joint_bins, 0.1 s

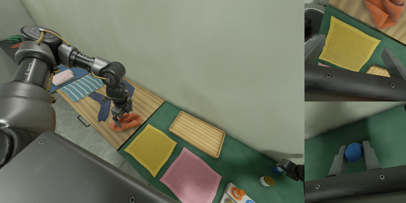R joints 62 52 -110 57 -20 -9 -59, 584 -591 59, 44 -17 -88, -35 -94 0, 30. L joints 102 49 -124 127 -66 -8 74, 400 330 260, 0 0 -100, 100 0 0, 110. Torso joints 921. Base. Head 25 48. Camera 122 33 815, 61 28 -75, 42 -91 0

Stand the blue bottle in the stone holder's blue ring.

130 130 128 131 127 127 128 60 128 128 128 128 128 128 128 255 128 128 128 128 128 128
